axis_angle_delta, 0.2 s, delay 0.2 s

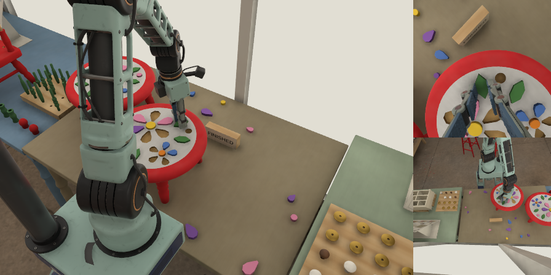R 414 135 182, 8 -2 -100, -47 -88 -2, 22. Base. Camera -190 -356 917, 58 37 -73, 54 -84 -1

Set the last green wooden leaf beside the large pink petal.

position: 0.0 0.0 -0.1; rotation: 0.07 -1.00 0.00 0.5; gripper: 3.7
base: 0.0 0.0 0.0
